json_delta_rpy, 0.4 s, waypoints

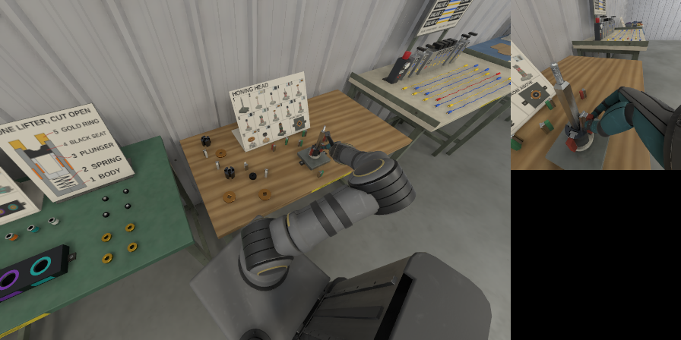R 190 -548 111, 71 -11 -70, -29 -95 -14, 0, tips 13 32 105, 13 50 105, 6 37 54. Base. Camera -9 104 732, 42 -43 -80, -72 -70 0

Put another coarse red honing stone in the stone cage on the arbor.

{"arm": {"position": {"x": 0.9, "y": 5.6, "z": -2.0}, "rotation": {"roll": -6.3, "pitch": 1.7, "yaw": -0.1}, "thumb": {"thumb_x": 0.8, "thumb_y": 7.1, "thumb_z": -2.1}, "index": {"index_x": 1.0, "index_y": -6.5, "index_z": -2.1}, "middle": {"middle_x": -0.1, "middle_y": 0.0, "middle_z": 0.6}}}
